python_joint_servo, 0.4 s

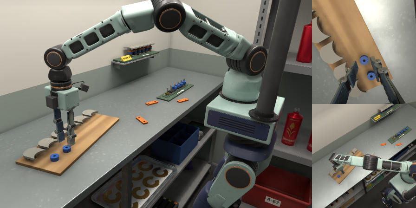R joints -58 61 -29 66 29 60 118, 490 435 65, 0 0 -100, -100 0 0, 38. Torso joints 419. Base. Camera -156 963 531, 46 -80 -38, -86 -51 6
arm.servo_j([-1.015, 1.061, -0.498, 1.147, 0.503, 1.051, 2.056])
arm.gripper.move(0.038)
torso.move(0.419)
base.move(0.000, 0.000, 0.000)

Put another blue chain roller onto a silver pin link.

arm.servo_j([-1.011, 1.083, -0.490, 1.149, 0.510, 1.024, 2.052])
